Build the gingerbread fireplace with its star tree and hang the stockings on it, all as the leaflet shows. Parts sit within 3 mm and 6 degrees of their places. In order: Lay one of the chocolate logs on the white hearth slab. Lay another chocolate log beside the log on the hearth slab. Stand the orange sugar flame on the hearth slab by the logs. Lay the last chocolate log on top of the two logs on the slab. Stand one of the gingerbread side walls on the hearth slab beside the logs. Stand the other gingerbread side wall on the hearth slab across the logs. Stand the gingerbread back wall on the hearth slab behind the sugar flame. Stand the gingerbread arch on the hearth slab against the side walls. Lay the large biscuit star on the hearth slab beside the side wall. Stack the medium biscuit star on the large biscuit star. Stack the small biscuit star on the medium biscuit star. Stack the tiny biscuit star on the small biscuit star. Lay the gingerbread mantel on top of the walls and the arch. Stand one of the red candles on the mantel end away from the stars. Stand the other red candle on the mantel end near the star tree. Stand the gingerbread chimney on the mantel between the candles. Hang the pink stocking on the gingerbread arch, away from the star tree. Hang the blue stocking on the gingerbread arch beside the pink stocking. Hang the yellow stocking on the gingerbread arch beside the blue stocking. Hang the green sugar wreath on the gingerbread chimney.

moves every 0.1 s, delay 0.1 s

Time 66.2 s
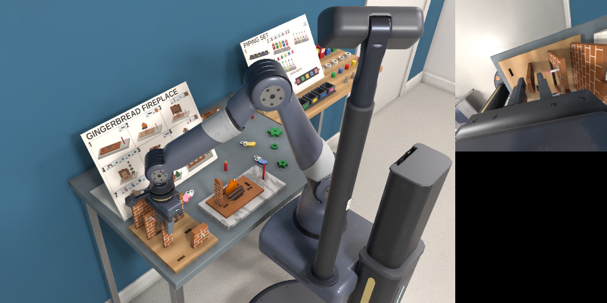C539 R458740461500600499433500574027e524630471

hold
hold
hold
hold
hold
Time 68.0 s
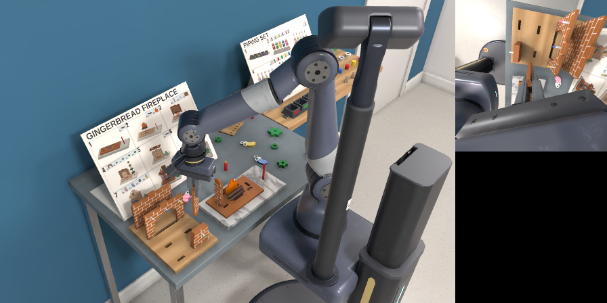C539 R480722479499600499405499531008e553618478

R548497526501479500500
R547498529500478500500
R542499533500478499500
R533500538500479499500
R525501542501479499500
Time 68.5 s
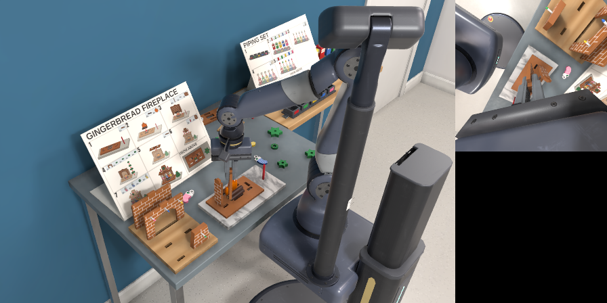C539 R507720496499600499401499487008e576617476

R522502544501479499500
R520503544501480500500
R516506539501480500500
R512511532501480499500
R504518524500480499500
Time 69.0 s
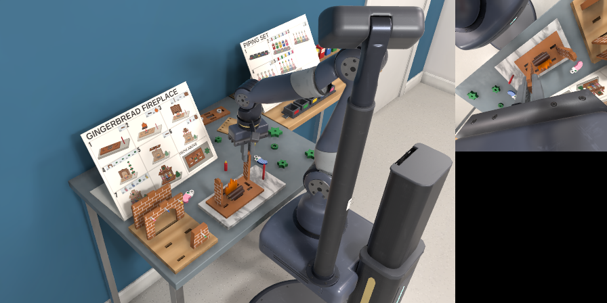C539 R518723517500600499413499450008e573616476

R498523516500481500500
R497522509500487500500
R499517503501494500500
R500509501
R500503500
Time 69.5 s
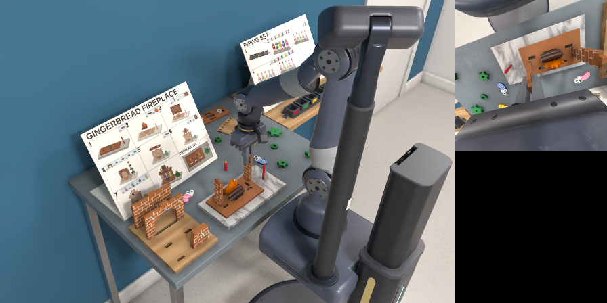C539 R518733523501600499427500431008e565617483

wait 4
R500500500
hold
hold
hold
R501503500499499501500
R502506500
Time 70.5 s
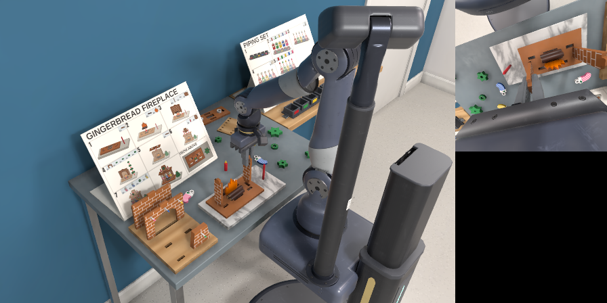C539 R518733523500600499427500431008e564617484

R502508501
R501507500
R500507500
R500506500
hold
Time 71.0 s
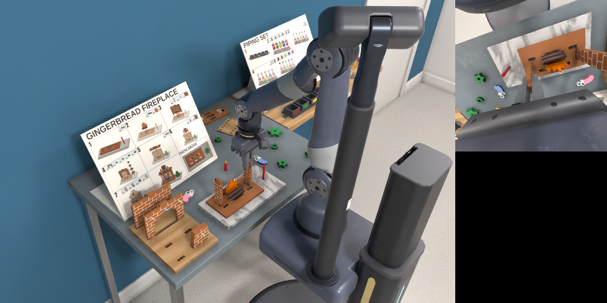C539 R518738523500600499428499431008e562617486

hold
R500500500
hold
R500500500500500500513
hold
hold
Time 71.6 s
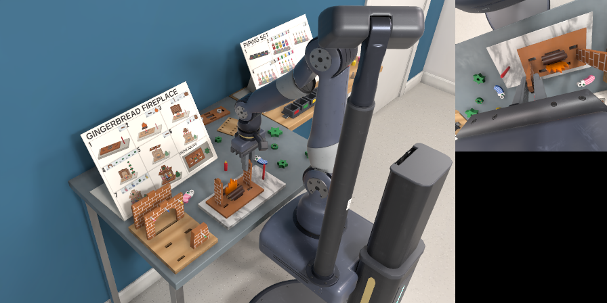C539 R518738523500600499428500431018e561617486

hold
hold
hold
hold
hold
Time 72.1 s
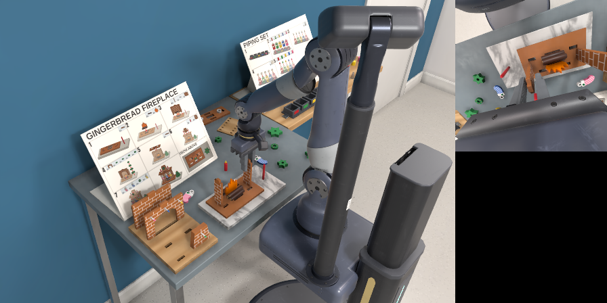C539 R518738523500600499428499431021e561617486

hold
hold
hold
hold
R501492500
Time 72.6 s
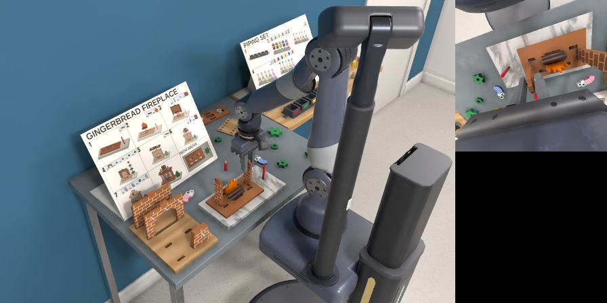C539 R518738523500600499428499431021e561617486

R501483500
R500477500
R498476499500499500500
R491482495500494500500
R482488491500489500500
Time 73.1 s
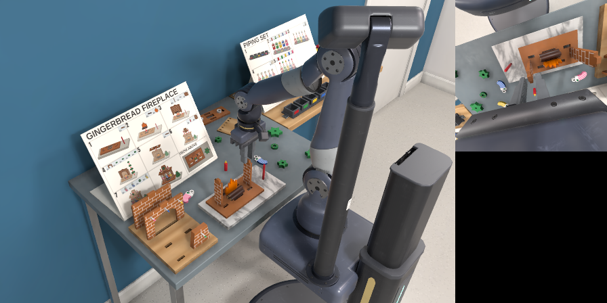C539 R516728522500600499431499428021e568617481

R471491487500484500500
R463492482500479500506
R458494479500476500500
R456496478499474501500
R454498478499472501500
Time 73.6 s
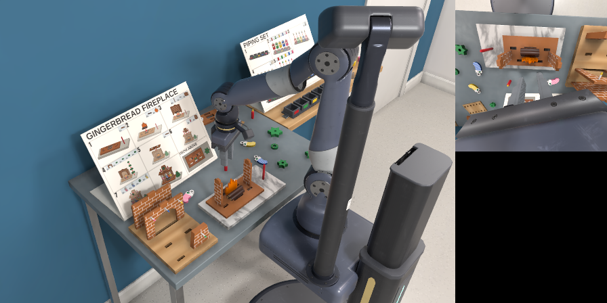C539 R496724513500600500464500407027e559617483

R455500478500471501500
R455502477500471500500
R455503478499472500500
R454504478499471501500
R455503478500471501500
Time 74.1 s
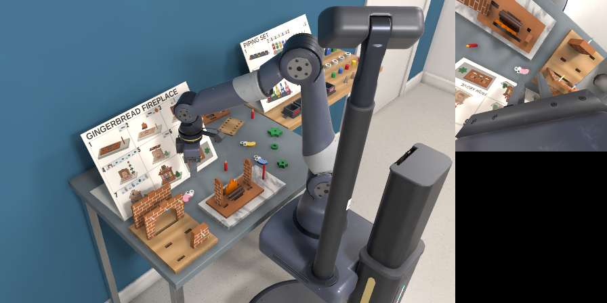C539 R473725502501600499512499401027e545621485

R455503478500472501500
R456503479499472501500
R461503481499475501500
R467502483500478501500
R476501488500484501500
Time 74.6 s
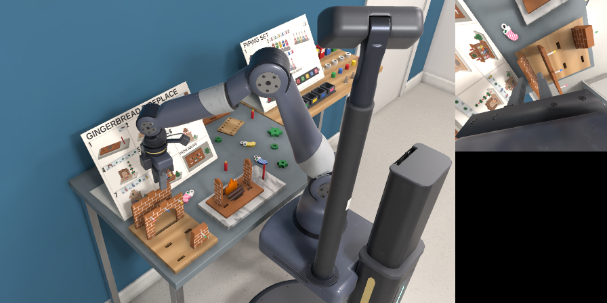C539 R448727490500600499562499422027e523630482

R485500493500490500500
R493500497
R499500499500499501500
hold
hold
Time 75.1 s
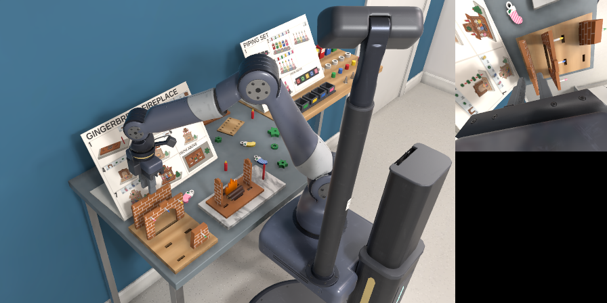C539 R444727488500600500569500428027e520632482

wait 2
R503507502
R504516503500501500500
R503523503
R502524501
R502521501
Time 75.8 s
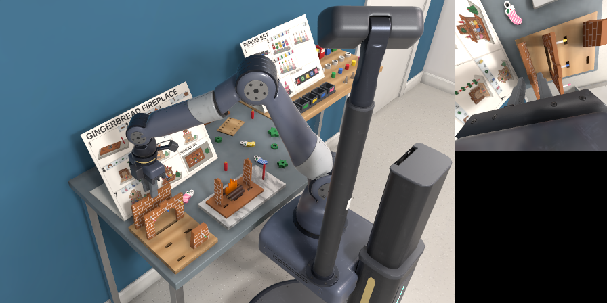C539 R444733489500600500568500427027e518634482

R502514500
R501506500500500500500
R501502500
hold
R501499500500500500474
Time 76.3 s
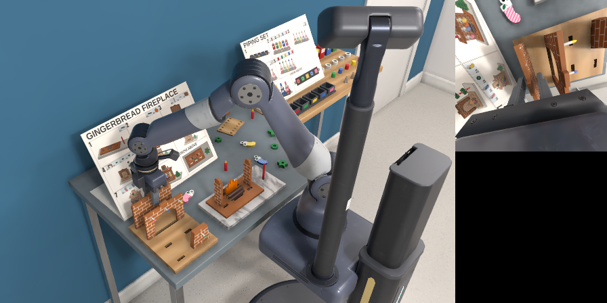C539 R445740489500600500568500427027e515636483

hold
hold
hold
hold
hold
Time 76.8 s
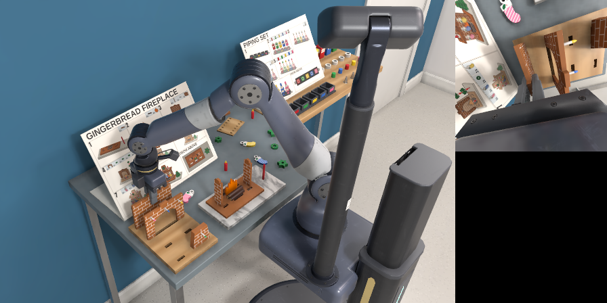C539 R444740489500600500568499427008e515636483

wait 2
R501491501
R502483501
R507482505
R512485510
R521488517
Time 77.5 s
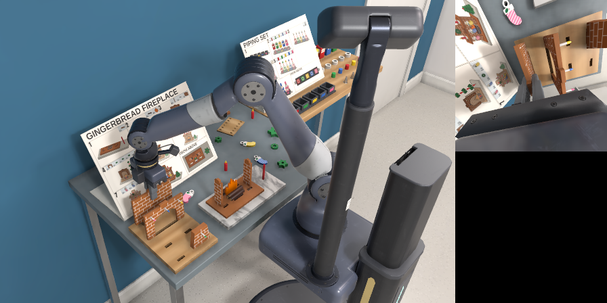C539 R446734490500600500568500427008e520633483

R530490523
R537491528
R541492529
R544493527
R546495525
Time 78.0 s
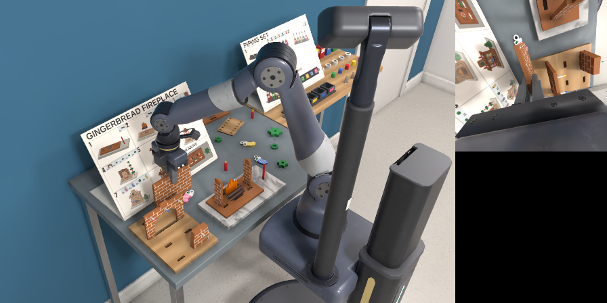C539 R464730503500600499568500427008e535624487

R548498521501499500500
R549500518
R549500515
R547501514
R540503511
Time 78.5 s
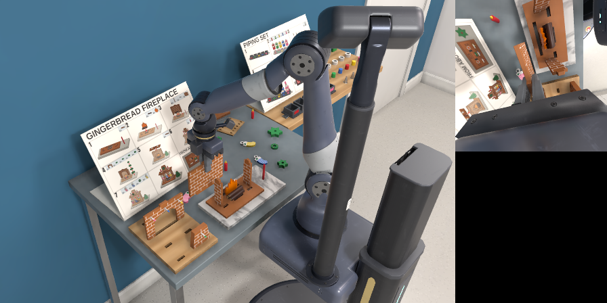C539 R487729513499600500569500428008e550619487

R529504509
R518507505
R509509503
R503506501
R501502500
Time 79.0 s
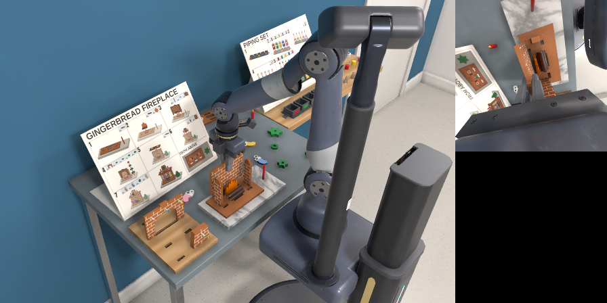C539 R501733516500600500569500428008e557618486

hold
hold
R503502499
R505505498
R504507498
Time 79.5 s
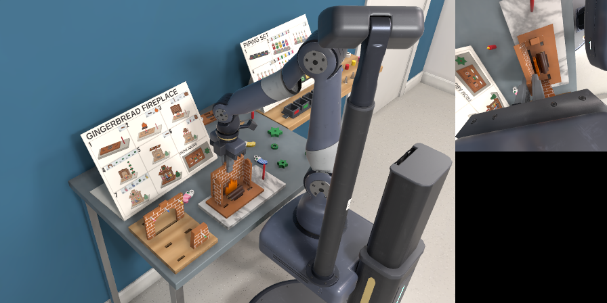C539 R502735516500600500569500428008e556618486

R502507499
R501507499
R501506500
R501504500
hold
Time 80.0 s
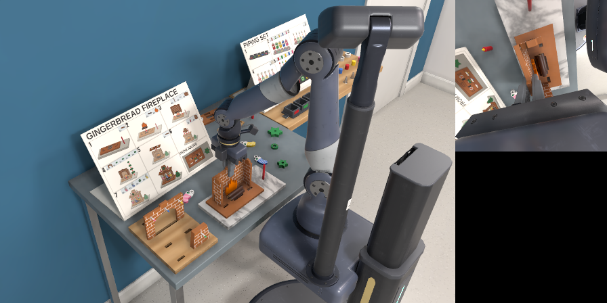C539 R503738515500600500569500428008e554618487

hold
hold
R501500500500500500512
hold
hold
R500499501
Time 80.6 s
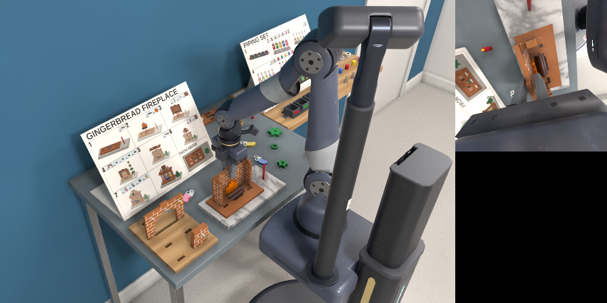C539 R503738515500600500569500428020e554619487

hold
hold
hold
hold
hold
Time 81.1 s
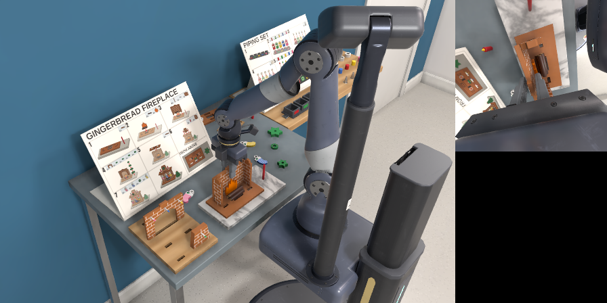C539 R503738516500600500569500428020e554619487

hold
hold
R501491500
R501481500
R499476499
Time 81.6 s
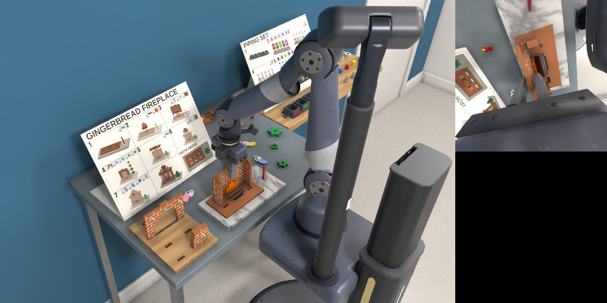C539 R503736516500600500569500428020e557618486

R497476497
R488482491
R480489485
R469492477499500500500
R462492471499500500506
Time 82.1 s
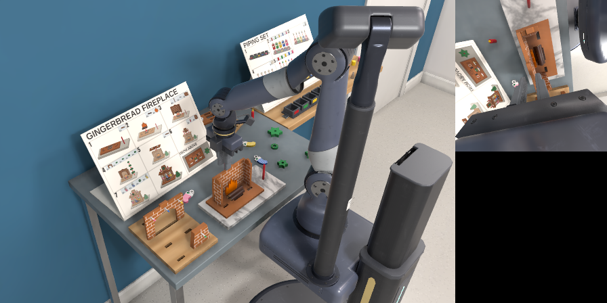C539 R496726510500600500569500428020e558618483

R458493468
R457494467
R458498467
R458502468
R462506470
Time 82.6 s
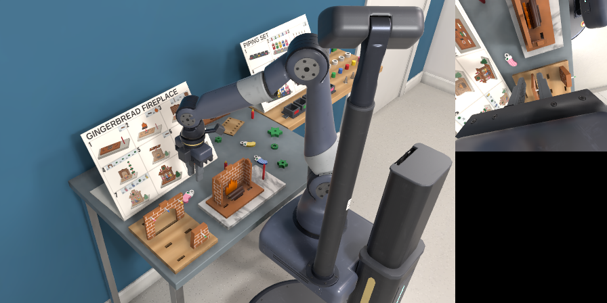C539 R473724493501600500569500428026e542621482

R468507474
R476506481
R485505488
R493502495
hold
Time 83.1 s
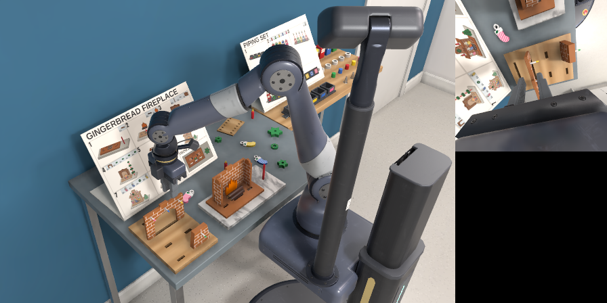C539 R459727483501600500569500428026e532625479

hold
hold
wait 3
R502499501
hold
hold
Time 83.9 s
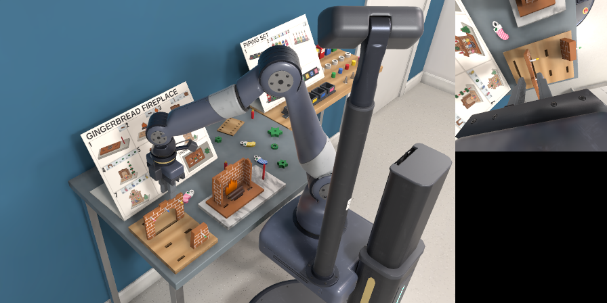C539 R458727482500600500569500428026e531625479

hold
R502508501
R503517501
R503524501
R502524500
R501521500
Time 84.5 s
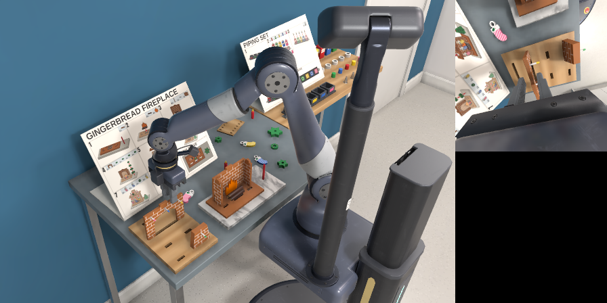C539 R459735483500600500569499428026e527628480

R501515500
hold
hold
R501499501
R501500501500500501474
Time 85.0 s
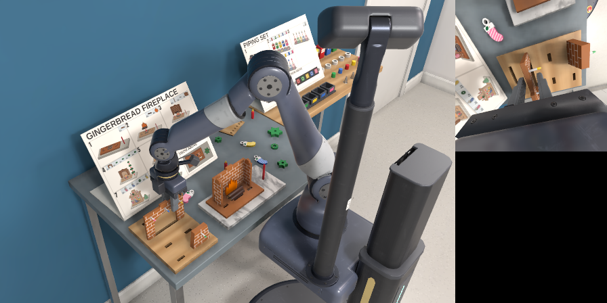C539 R459740483500600500569500428026e525629480

hold
hold
R501499500
hold
hold
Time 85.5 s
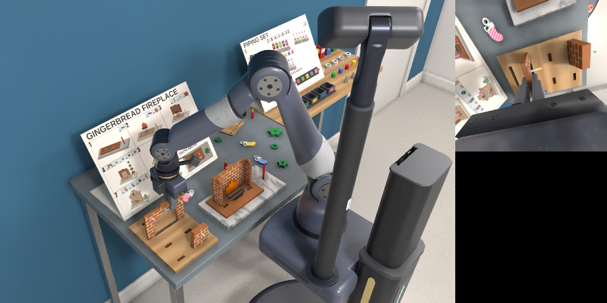C539 R459740483499600500569500428008e526629480

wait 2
R501491500
R502484501
R507483501
R514488501
R524492501
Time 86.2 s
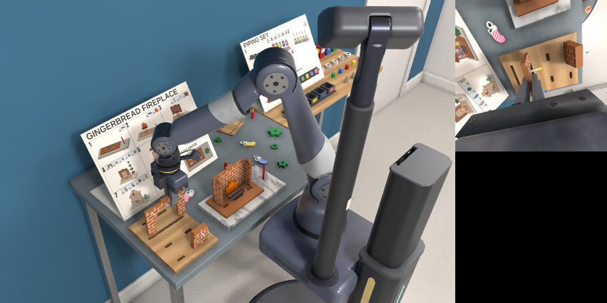C539 R461735483499600500569500428008e529627480

R534495502
R542496503
R548497503500500499500
R550497503
R548497505
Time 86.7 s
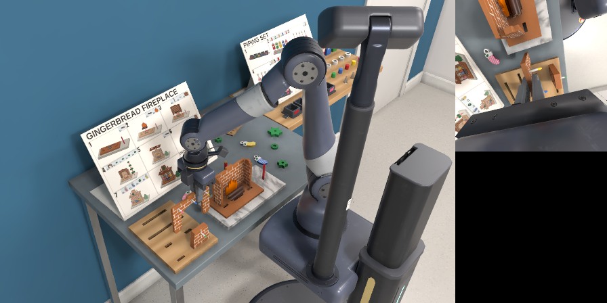C539 R482733483500600500569500428008e545620479

R542497514
R537497524
R532497533
R530497538
R528497539
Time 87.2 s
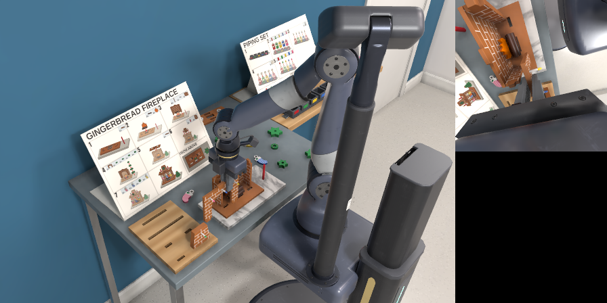C539 R503731495500600499569500428008e563617480

R527497537
R522498531
R516500524
R510505515
R505509507
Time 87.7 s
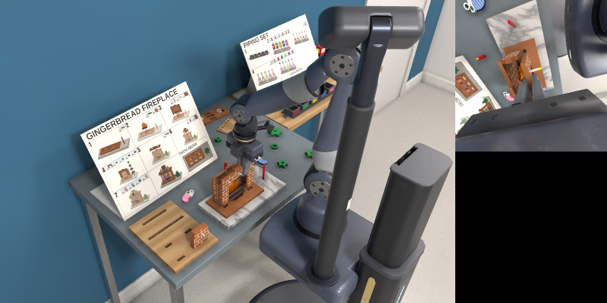C539 R515731511500600499569500428008e569616479

R501507503
R500502501
hold
hold
hold
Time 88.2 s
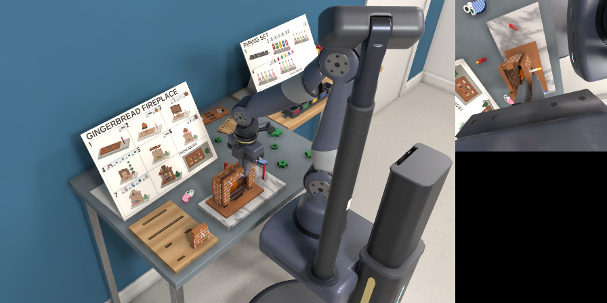C539 R515733511500600500569500428008e568616480

hold
R500500500
R499500500
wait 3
R500503502
R500506504
R500508503
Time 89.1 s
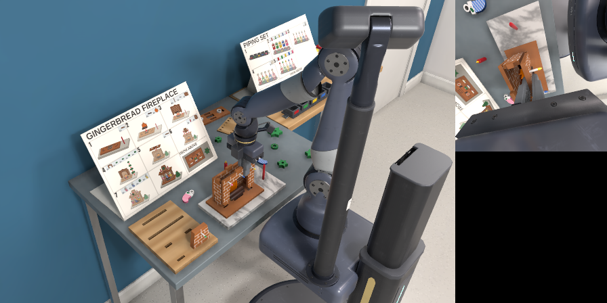C539 R515734512500600500569500428008e566617481

R500508502
R500507501
R501506500
R501503500
hold
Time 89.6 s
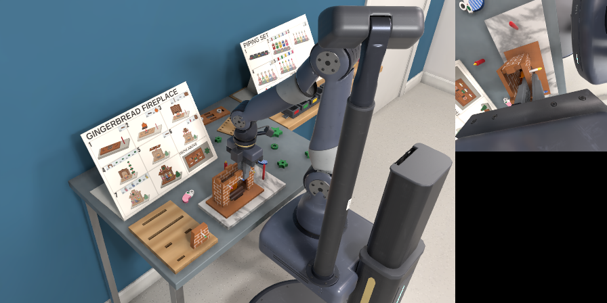C539 R515738512500600500569500428008e563617483

hold
R500500500500500500512
hold
hold
hold
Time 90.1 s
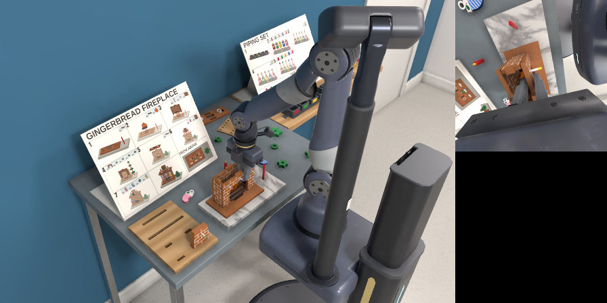C539 R514738512500600500569500428020e563617483

hold
hold
R501491501
R501482501
R501476502
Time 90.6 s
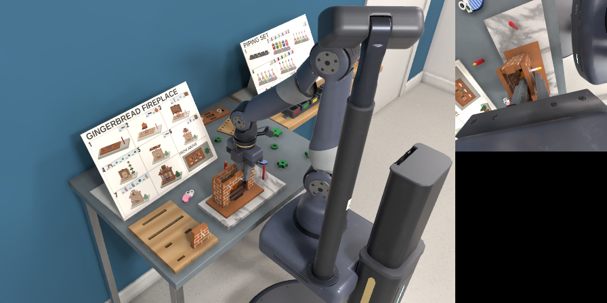C539 R515736513500600500569500428020e566617481

R501475504499501500500
R503480514499504500500
R505486525500508500500
R507489537500511500500
R511493545500513500540
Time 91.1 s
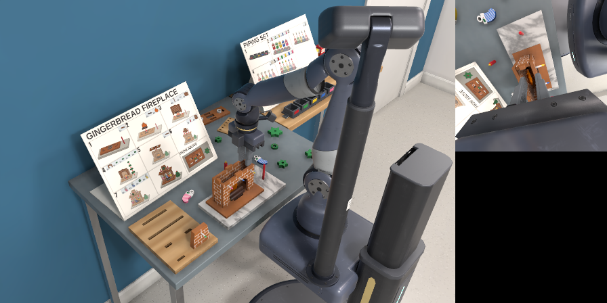C539 R516725520499600499563500422020e569616479

R515502549500514499540
R517510549501514499540
R519516548501514500500
R520519547501513500500
R520520547501512499500
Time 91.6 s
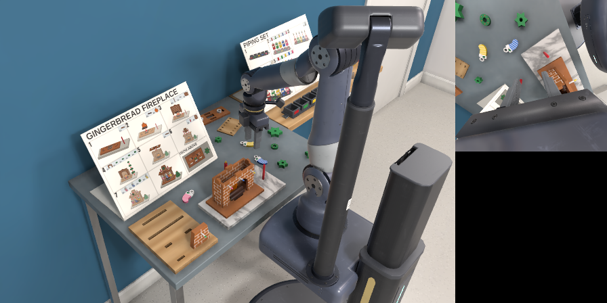C539 R524728543499600499543499410050e563618490

R519520547501513499500
R519519547500513500500
R520519547500513500500
R520520546501513499500
R519520546501513499500
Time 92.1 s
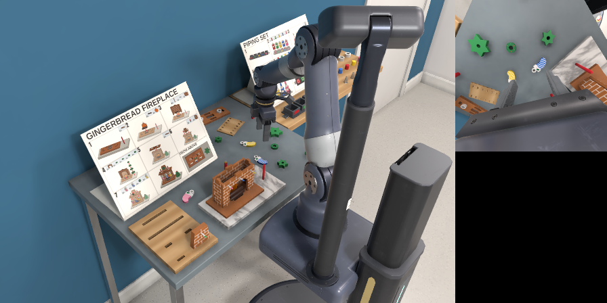C539 R535738569499600498520499402063e558624511

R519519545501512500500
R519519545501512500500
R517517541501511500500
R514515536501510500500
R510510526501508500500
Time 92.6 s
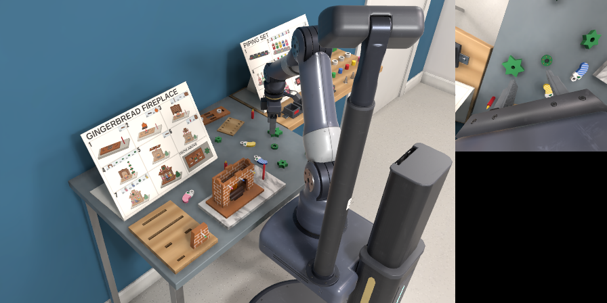C539 R546749595500600499496499400063e560637534

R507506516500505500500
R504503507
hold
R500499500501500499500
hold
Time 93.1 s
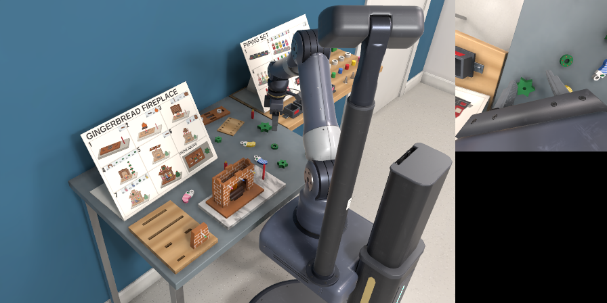C539 R549752601500600499490499401063e560640538

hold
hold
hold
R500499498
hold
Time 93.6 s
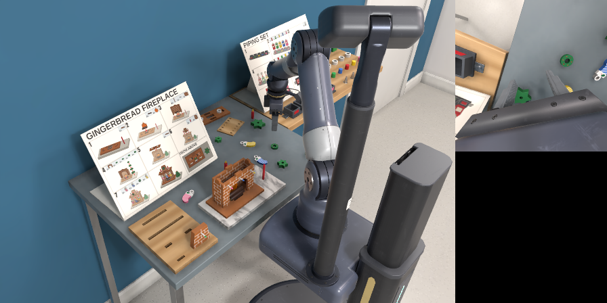C539 R549752601500600500490500401063e560639537

hold
hold
R496500504
R489500509500501501500
R482499515
R477499519500501500500
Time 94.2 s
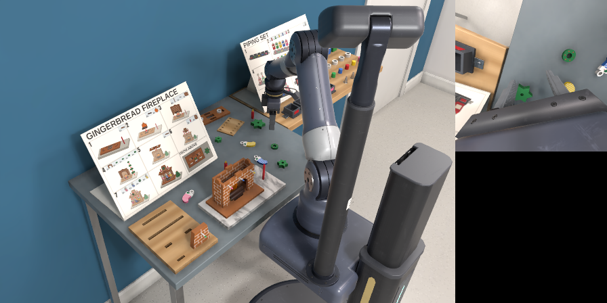C539 R544752605499600499489499401063e558642540

R476500520
R477500519501501500500
R483499514
R489499509
R495499504
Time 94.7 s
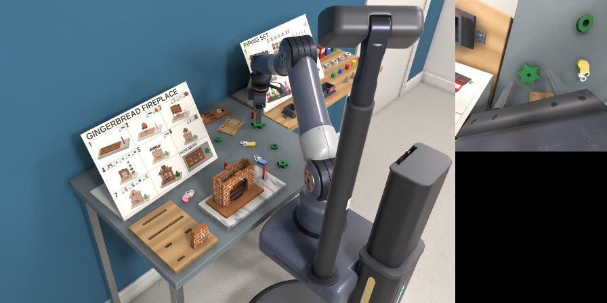C539 R534752614500600500488500401063e553648544

hold
hold
hold
R502506500500501500500
R503513501
R503517501
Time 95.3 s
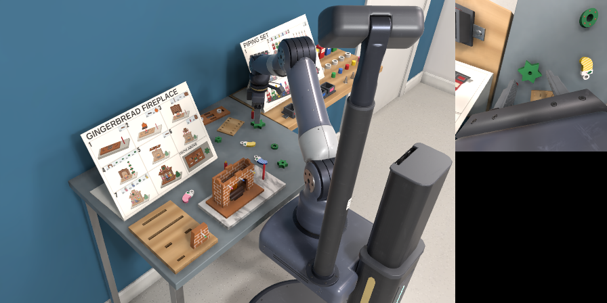C539 R534755615500600500487500401063e552650546

R502517500
R501515499
R501511499
R500505499
hold
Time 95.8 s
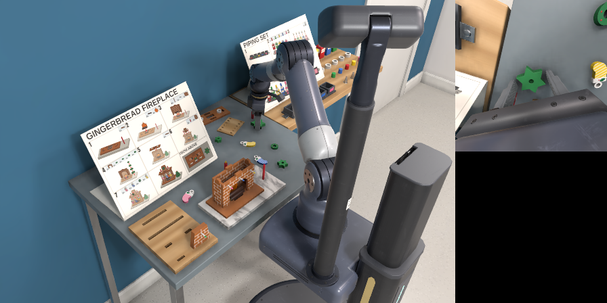C539 R534762615500600500487500401063e552653549

R500500499
R501500499500500501479
hold
hold
hold
